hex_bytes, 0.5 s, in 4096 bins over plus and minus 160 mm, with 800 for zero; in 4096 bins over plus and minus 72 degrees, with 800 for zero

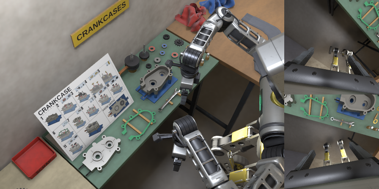R 177 1024 711, 0 100 0, 22 0 97, 110. L 130 1027 430, 0 100 0, 22 0 98, 110. Base. Camera 1282, 0 83 56, 100 0 0

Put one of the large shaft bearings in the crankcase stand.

7FE8058048008008000007FE806803800800800000E3373967A
